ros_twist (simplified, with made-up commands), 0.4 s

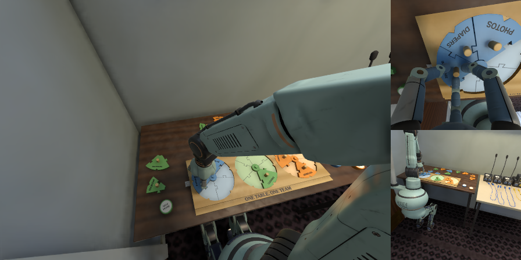R 260 122 818, -1 1 -100, -60 -80 0, 25, tips 0 -21 146, 18 10 146, -18 10 146. Base. Head -13 50. Camera 65 193 1367, 63 -14 -76, -22 -98 0

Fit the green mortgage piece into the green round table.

twist: {linear: {x: 0.007, y: 0.010, z: 0.064}, angular: {x: 0.00, y: 0.00, z: 0.03}}
gripper: {position: 0.038}
thumb: {thumb_x: 0.000, thumb_y: 0.000, thumb_z: 0.000}
index: {index_x: 0.000, index_y: 0.000, index_z: 0.000}
middle: {middle_x: 0.000, middle_y: 0.000, middle_z: 0.000}
cmd_vel: {linear: {x: 0.000, y: 0.000}, angular: {z: 0.000}}
head: {pan: 0.00, tilt: 0.00}
